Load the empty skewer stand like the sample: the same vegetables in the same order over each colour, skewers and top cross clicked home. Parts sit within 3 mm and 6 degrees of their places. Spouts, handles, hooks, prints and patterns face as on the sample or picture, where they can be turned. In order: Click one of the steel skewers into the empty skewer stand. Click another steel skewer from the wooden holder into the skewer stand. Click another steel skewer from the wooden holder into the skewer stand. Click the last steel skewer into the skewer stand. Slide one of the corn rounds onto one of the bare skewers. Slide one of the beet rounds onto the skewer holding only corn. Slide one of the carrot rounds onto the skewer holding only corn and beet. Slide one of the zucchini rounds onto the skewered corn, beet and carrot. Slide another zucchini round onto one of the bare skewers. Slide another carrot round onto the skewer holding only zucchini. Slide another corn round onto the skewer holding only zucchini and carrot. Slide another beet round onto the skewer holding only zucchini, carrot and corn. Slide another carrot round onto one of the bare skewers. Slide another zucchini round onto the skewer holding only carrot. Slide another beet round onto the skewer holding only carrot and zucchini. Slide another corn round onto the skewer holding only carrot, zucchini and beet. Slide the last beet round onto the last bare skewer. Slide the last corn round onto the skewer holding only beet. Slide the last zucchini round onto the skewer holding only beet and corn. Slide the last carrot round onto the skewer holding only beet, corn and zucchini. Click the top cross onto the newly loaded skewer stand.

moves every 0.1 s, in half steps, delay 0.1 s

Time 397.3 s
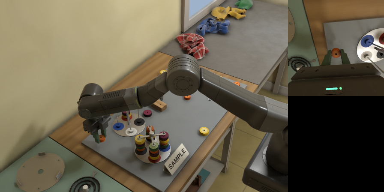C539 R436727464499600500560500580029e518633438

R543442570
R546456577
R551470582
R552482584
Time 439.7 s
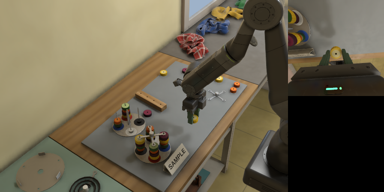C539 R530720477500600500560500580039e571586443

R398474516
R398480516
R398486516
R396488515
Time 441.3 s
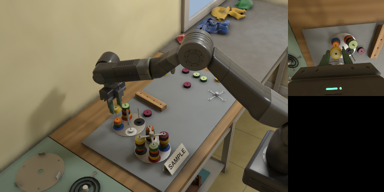C539 R451713490501600500561500580039e528621451

hold
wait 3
R504496502
hold
hold
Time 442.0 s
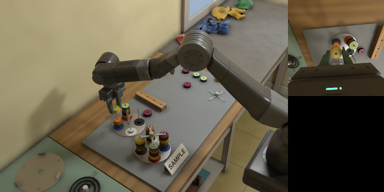C539 R450714490500600500560500580039e528621451

hold
R503508499
R503516499
R502520501
R502516501
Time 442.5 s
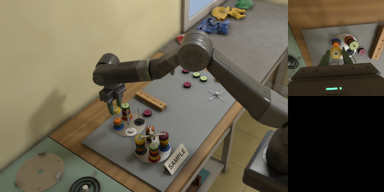C539 R451716490500600500561500580039e527622451

hold
R503502499
hold
hold
R503500499500500500506
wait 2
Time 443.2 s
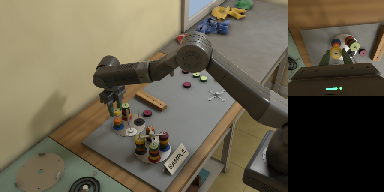C539 R451718490500600500561500580039e527623451

hold
hold
hold
R502494501
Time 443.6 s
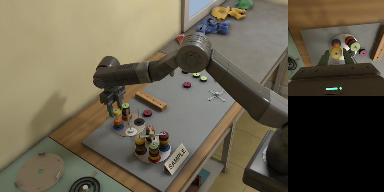C539 R451718490500600500560500580045e527623451

R502486501
R502480501
R502476501
R502482501
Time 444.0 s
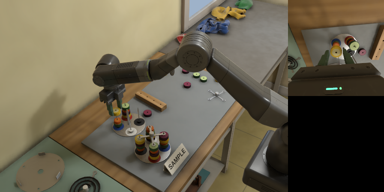C539 R451715490500600500560500580045e527622451

R502490501
hold
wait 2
R502498501500500500473
hold
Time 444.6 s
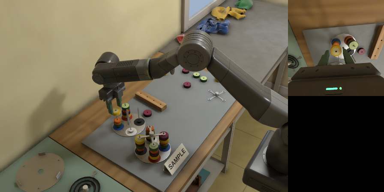C539 R450714490500600500561500580045e528622451

hold
hold
hold
hold
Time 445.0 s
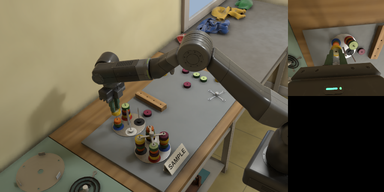C539 R450714490500600500561500580018e528622451

R503504499
R503516499
R502532501
R502546501
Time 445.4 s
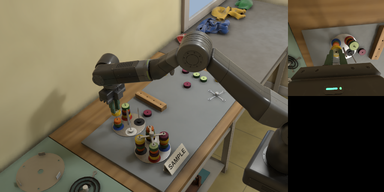C539 R450716490500600500561500580018e527622451

R504550500
R503538499
R503522499
R502510501
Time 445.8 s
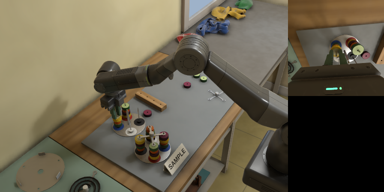C539 R450724490500600500561500580018e525626451

hold
hold
R502484501
R504462502
R506428502
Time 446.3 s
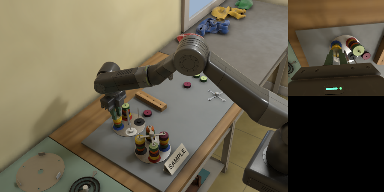C539 R450724490501600500560500580018e525626451

R509406504499500502531
R517396511
R529404523500500500500
R550432540
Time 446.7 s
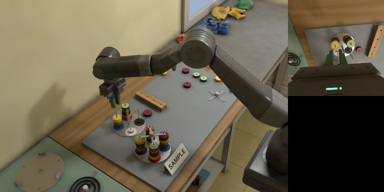C539 R452706491500600500560500580025e531618451

R570462555
R580484563
R583494565
R585498566
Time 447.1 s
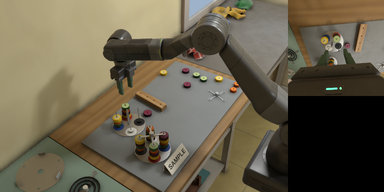C539 R465696502500600500560500580049e541609455

R585498566
R583498567
R583500565
R583502565
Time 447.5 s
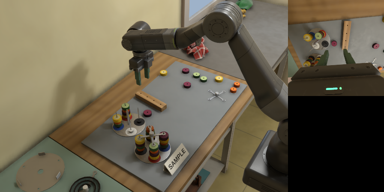C539 R484696517500600500560500580049e550603461

R585506566
R583510565
R582512564
R582518564
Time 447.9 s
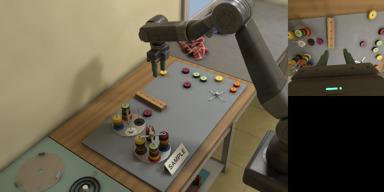C539 R502697531500600500560501580049e558600468

R580526563
R579536561
R576542557
R569554553
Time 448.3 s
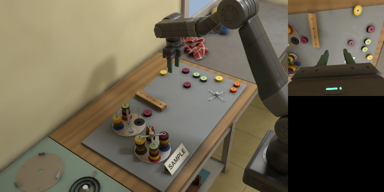C539 R519703546500600500560501580049e564602477

R561566547
R549578538
R536584528
R522578516
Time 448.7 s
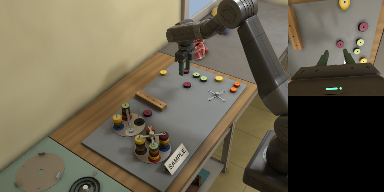C539 R533718556500600500560501580049e566607487

R512564507
R506544500
R501526498
R499510497
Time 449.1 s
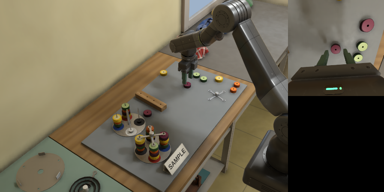C539 R536733559500600500560500580049e564614493

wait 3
R501498498
hold
R500498496
hold
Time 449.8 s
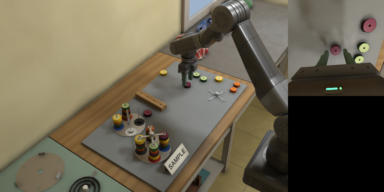C539 R536734559500600500560500580049e563615494

hold
hold
R499510497
R499522497
R500526496
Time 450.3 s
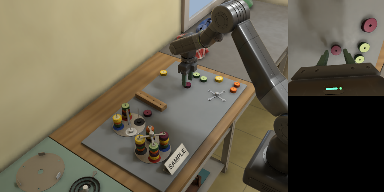C539 R536735559500600500560500580049e563616494

R502520496
R501510498
hold
hold
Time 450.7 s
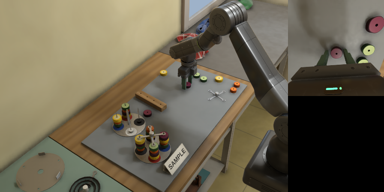C539 R536740559500600500560500580049e562618495

R501498498500500500481
hold
hold
hold
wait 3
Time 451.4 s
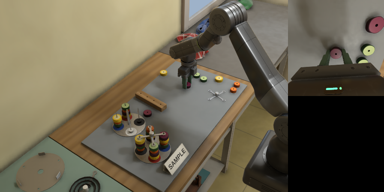C539 R536740559500600500560500580038e562618495

hold
R500478496
R494456493
R480432481
R464420468
R446422454
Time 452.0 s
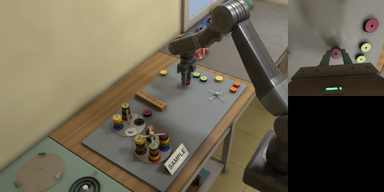C539 R533731557500600500561500580038e563613491

R432436444
R425452436
R422462433
R418470431
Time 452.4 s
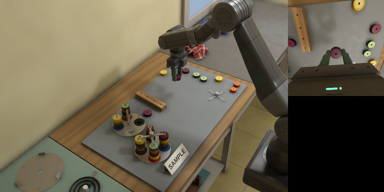C539 R519717546500600500561500580038e560606480

R418474431
R418482431
R416486431
R416488431
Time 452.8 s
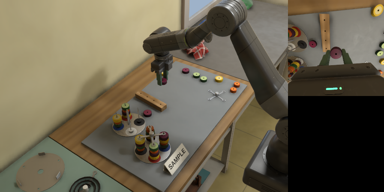C539 R501712531500600500561500580038e554605471

R416490431
R416492431
R416496431
R417498429
